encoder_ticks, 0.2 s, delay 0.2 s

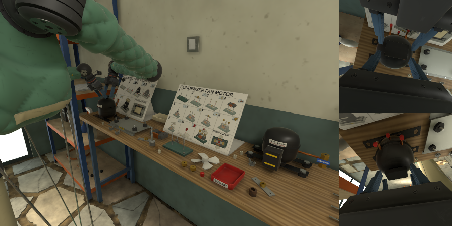R joints 67 -4 -80 67 -94 94 83, 712 311 163, -36 8 -93, -22 -97 1, 76. L joints 17 54 -30 125 -139 78 33, 668 321 162, 47 -11 -87, -23 -97 0, 76. Torso joints 822. Base. Camera -228 -720 459, 83 47 -31, 49 -87 0
2812,1998,1139,2810,976,3119,2992,76,2238,2666,1711,3473,461,2930,2422,76,822,0,0,2048

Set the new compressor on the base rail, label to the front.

2806,1998,1134,2810,971,3112,2992,76,2238,2659,1706,3462,453,2923,2418,76,822,0,0,2048
